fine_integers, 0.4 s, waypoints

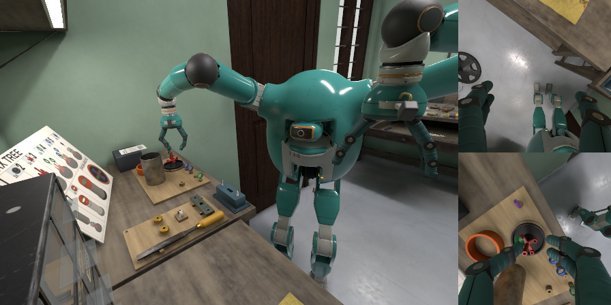R 242 -543 99, 1 -3 -100, -51 86 -3, 36, tips 0 -27 144, 12 26 146, -12 27 146. L 481 161 216, 0 0 -100, 0 -100 0, 126, tips 0 75 145, 12 -74 147, -12 -74 147. Base. Camera 938 59 415, -83 -41 -38, -41 91 -8
24202,-54330,9856,-8305,30278,-424,3601,0,-2663,14443,1151,2627,14638,-1152,2669,14641,48099,16101,21563,31395,22,3,12610,0,7514,14545,1151,-7404,14655,-1152,-7404,14655,0,0,0

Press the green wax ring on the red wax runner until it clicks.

24196,-54331,10357,-8322,30343,-414,3802,0,-2894,14582,1152,2639,14632,-1151,2687,14642,48141,15971,21604,31408,21,2,12610,0,7514,14545,1152,-7404,14655,-1152,-7404,14655,-18,-3,-2
